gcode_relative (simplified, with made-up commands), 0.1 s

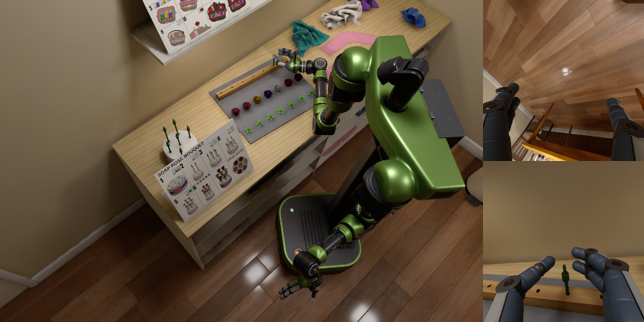R 227 -765 966, 63 -77 -10, -77 -64 0, 25, tips 0 -21 146, 12 20 146, -12 20 147. L 281 427 805, 33 34 -88, -94 6 -33, 126, tips 0 75 145, 12 -74 147, -12 -74 147. Base. Camera 546 596 2367, -4 -46 -88, -100 8 1

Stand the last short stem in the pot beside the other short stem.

T1 G91 G1 X1.0 Y-0.1 Z-7.9
